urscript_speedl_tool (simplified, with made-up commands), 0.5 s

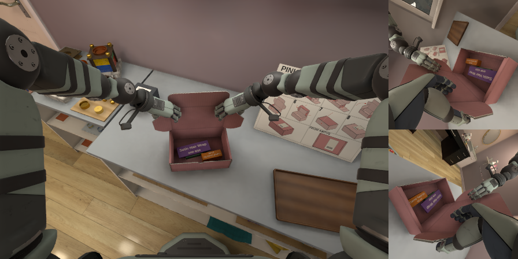R 130 519 429, -3 95 31, -98 3 -17, 58, tips 10 5 106, 18 74 106, 3 79 105, -8 82 101. L -101 512 410, -2 94 33, -100 -3 2, 57, tips 9 -4 105, 18 -73 106, 4 -74 105, -9 -77 102. Base. Head 0 54. Camera 710, 0 82 58, 100 0 0

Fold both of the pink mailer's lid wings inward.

right: speedl(in_tool([0.012, 0.030, -0.014, 0.00, 0.00, 0.65]), a=5)
right: rq_move(99)
right: set_thumb([0.000, 0.009, -0.001])
right: set_index([0.000, -0.008, 0.000])
right: set_middle([0.000, -0.007, 0.000])
right: set_ring([0.001, -0.010, 0.001])
left: speedl(in_tool([0.014, -0.030, -0.012, -0.01, -0.01, -0.65]), a=5)
left: rq_move(155)
left: set_thumb([0.002, -0.027, -0.006])
left: set_index([0.000, 0.019, -0.002])
left: set_middle([0.000, 0.016, -0.002])
left: set_ring([-0.001, 0.015, 0.000])
set_base([0.000, 0.000, 0.000])
set_head([0.00, 0.00])
